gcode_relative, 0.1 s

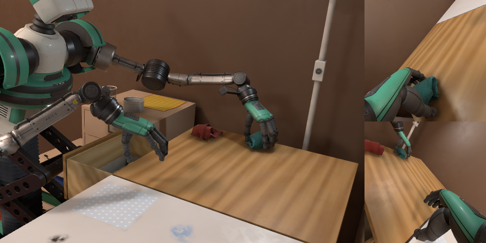R 523 -136 248, 19 8 -98, 91 36 21, 70, tips 15 4 124, 21 89 125, 4 90 125, -12 90 121, -28 92 108. L 767 248 198, 8 -6 -99, -79 61 -10, 78, tips 15 -2 126, 21 -95 126, 4 -96 126, -13 -96 122, -28 -96 106. Base. Camera 892 -984 670, -29 90 -33, 94 33 7

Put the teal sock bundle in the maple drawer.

T2 G91 G1 X0.7 Y-0.6 Z-0.2 A0.0 B0.0 C0.0 S69.3
T2 M100 (thumb) 0.0 -3.4 -0.6
T2 M100 (index) -0.1 1.8 0.1
T2 M100 (middle) 0.1 2.5 0.0
T2 M100 (little) 0.0 1.4 0.7
